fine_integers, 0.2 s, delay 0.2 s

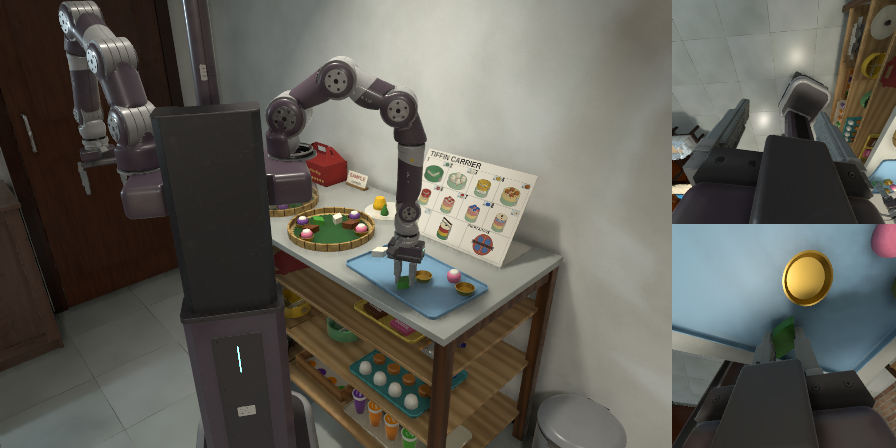R -45 -479 35, 0 1 -100, -54 -84 -1, 30. L 313 363 270, 0 0 -100, 27 -96 0, 94. Base. Camera -1199 -86 790, 89 -15 -43, -18 -98 -3
-4498,-47943,3487,-30074,8828,-15,3004,31251,36344,26973,31112,4236,-63,9400,0,0,0

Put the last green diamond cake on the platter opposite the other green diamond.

-4510,-47837,6694,-30061,8824,-20,2950,31260,36384,26960,31107,4235,-61,9400,-1,1,0
